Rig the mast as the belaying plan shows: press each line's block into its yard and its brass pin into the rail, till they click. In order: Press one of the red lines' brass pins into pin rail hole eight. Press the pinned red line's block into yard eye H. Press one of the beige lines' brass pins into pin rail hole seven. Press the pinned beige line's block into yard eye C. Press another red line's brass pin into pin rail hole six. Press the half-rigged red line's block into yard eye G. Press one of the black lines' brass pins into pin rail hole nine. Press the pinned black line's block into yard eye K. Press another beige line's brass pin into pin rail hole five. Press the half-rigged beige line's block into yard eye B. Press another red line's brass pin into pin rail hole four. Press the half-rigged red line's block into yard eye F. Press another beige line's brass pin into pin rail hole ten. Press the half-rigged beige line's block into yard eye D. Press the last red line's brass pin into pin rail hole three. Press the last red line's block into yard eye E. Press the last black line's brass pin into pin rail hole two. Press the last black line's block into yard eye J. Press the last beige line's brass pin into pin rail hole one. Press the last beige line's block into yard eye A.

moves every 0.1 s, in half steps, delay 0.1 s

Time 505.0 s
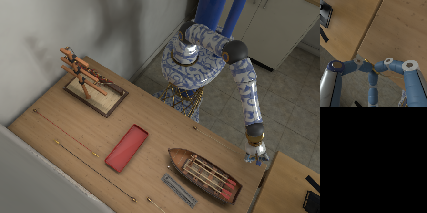C562 R631764325534590472425544550007t500488632i510505632m490505632e581657400

R454410533495502508500i493498496m506498496
R454410533495502508500i493498495
R454410533495502508500
R452410531495502508500t500501499m507498496
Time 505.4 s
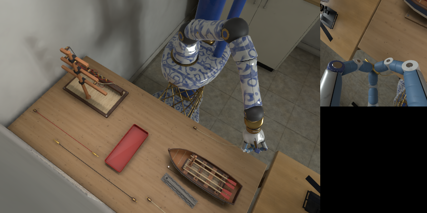C562 R621745331529590467424543549007t500489632i510505632m490505632e577641413

R452410531497502508500
R452410533497502508500
R454410533495502510500t500501500
R452408531495502510500
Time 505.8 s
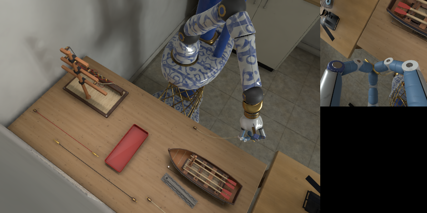C562 R611726338524590463422541548006t500489631i510505632m490505632e572629428

R454410531495502508500
R452410531495502508500
R454410531495502508500
R452408531495502508500
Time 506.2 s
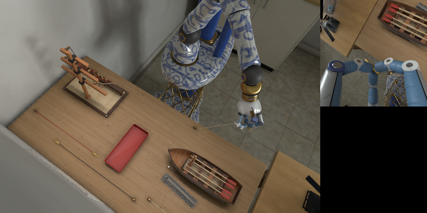C562 R601707344519589458421539547006t500489632i510505632m490505632e564622442

R452410531497502508500
R454412531497502510500m507499495
R460422527497502508500
R465432522496502506500
